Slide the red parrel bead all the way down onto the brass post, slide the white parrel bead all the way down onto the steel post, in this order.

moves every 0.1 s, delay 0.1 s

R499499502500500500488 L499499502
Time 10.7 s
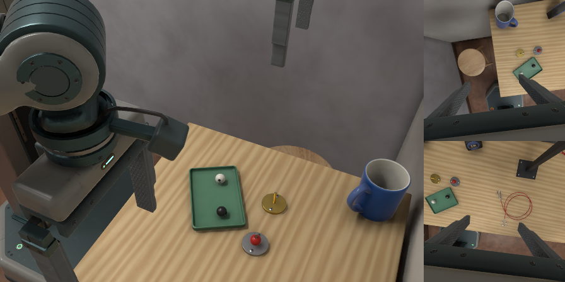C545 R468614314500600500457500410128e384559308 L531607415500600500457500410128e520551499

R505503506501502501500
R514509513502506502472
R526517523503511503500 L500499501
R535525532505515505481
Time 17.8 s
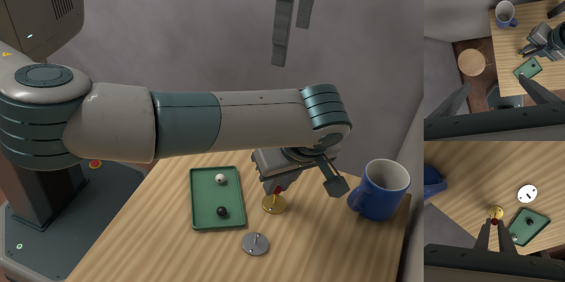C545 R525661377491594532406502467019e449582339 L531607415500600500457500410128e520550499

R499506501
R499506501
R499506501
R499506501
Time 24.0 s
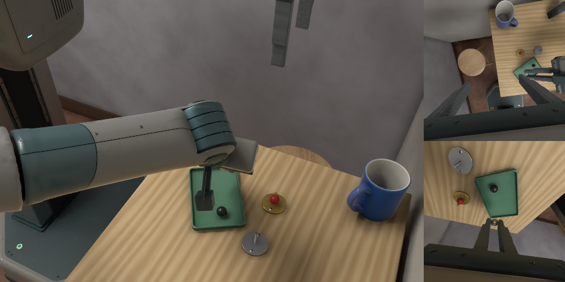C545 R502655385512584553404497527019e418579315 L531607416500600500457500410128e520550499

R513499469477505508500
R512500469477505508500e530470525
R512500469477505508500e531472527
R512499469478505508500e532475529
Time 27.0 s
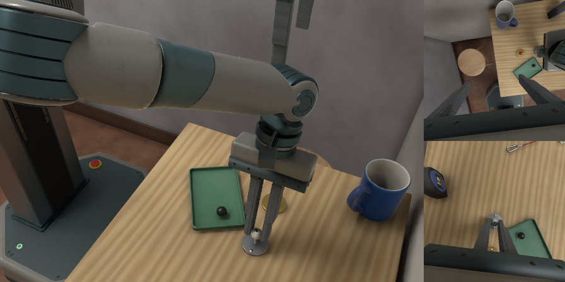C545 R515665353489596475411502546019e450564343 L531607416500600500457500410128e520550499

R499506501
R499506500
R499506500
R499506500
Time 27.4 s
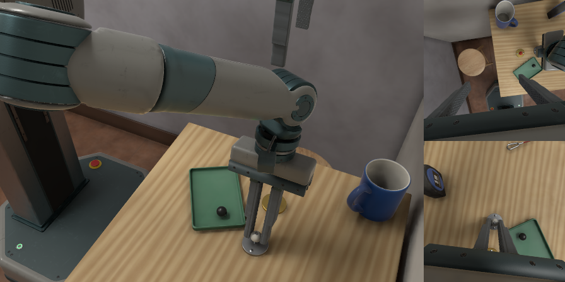C545 R515667353489596475411502546019e450566343 L531607416500600500457500410128e520550499

R499506501
hold
hold
hold
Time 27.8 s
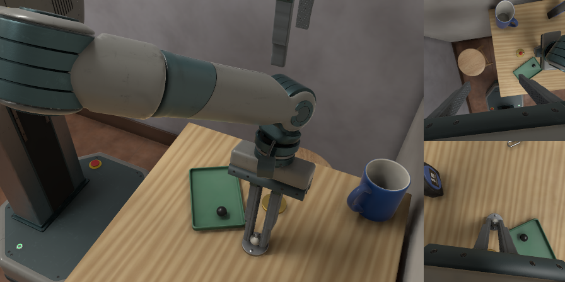C545 R515669353489596475411502546019e450567343 L531607416500600500457500410128e520550499

hold
R499499500500500500515
hold
hold
hold
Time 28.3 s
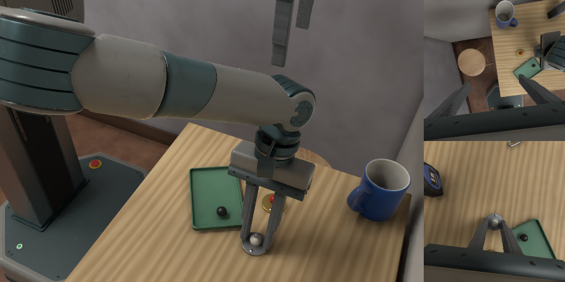C545 R515669353489596475411502546034e450567343 L531607416500600500457500410128e520550499

R499493501
R499482501
R499467501
R500453502
R500445504e494470505
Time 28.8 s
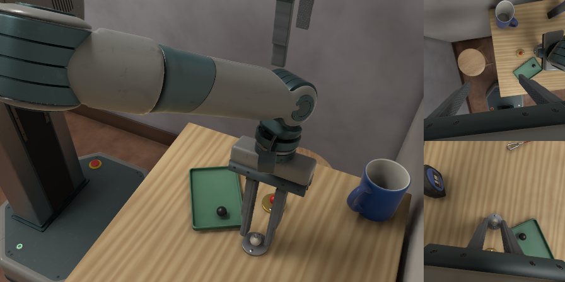C545 R515665353489596475411502546034e450565343 L531607416500600500457500410128e520550499

R502440506
R502439509
R503440510
R503447510
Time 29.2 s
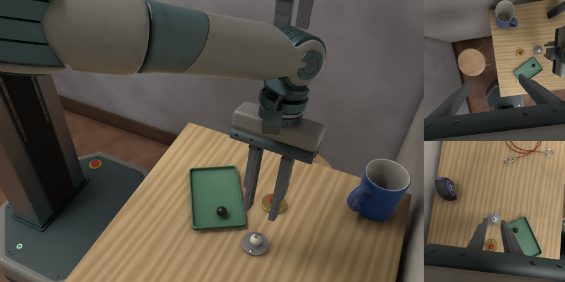C545 R516647355490596475411502546034e447554344 L531607416500600500457500410128e520550499

R502457508
R501469506
hold
hold
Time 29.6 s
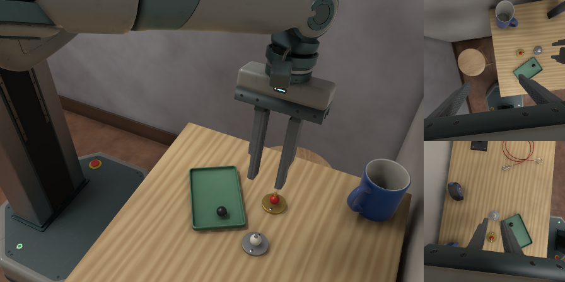C545 R517632357489596475411502546034e446547347 L531607416500600500457500410128e520550499

hold
hold
hold
hold
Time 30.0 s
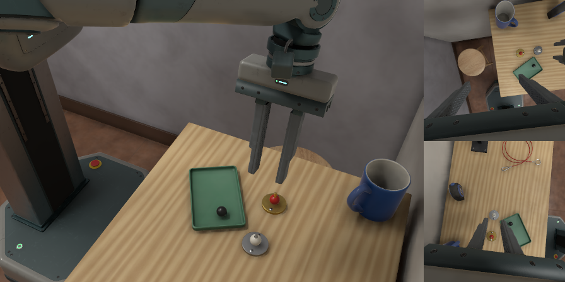C545 R517630358489596475411502546034e446546347 L531607416500600500457500410128e520550499

hold
hold
hold
hold
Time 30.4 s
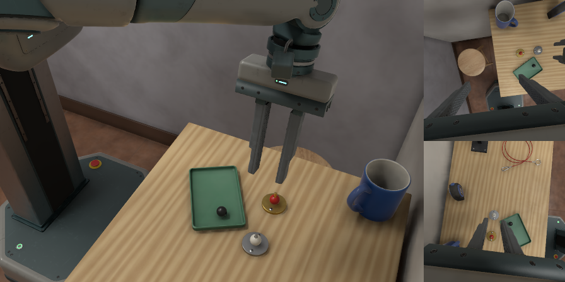C545 R517630358489596475411502546034e446546347 L531607416500600500457500410128e520550499

hold
hold
hold
hold
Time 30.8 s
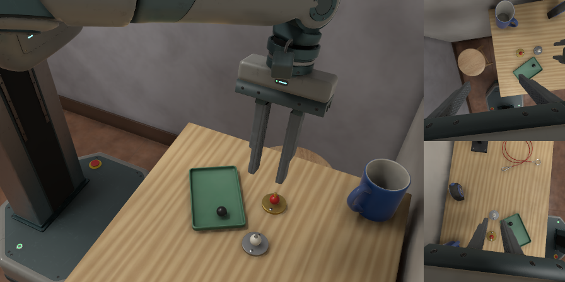C545 R517630358489596475411502546034e446546347 L531607416500600500457500410128e520550499

done
